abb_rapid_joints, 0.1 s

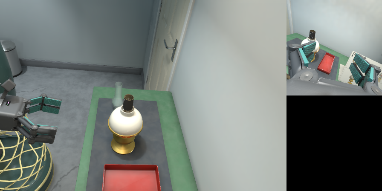R joints 148 101 68 141 67 61 35, 563 -425 367, 95 12 -29, 16 -98 11, 105. Torso joints 505. Camera 722 -822 809, 13 76 -64, 99 -5 14
MoveAbsJ [148.2,101.3,68.0,141.4,67.3,60.7,34.6], vmax, fine, tool0;
g_MoveTo 105.5;
Set_torso [505.0];

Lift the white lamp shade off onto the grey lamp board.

MoveAbsJ [147.6,91.7,66.4,138.8,69.6,63.5,41.4], vmax, fine, tool0;
g_MoveTo 102.5;
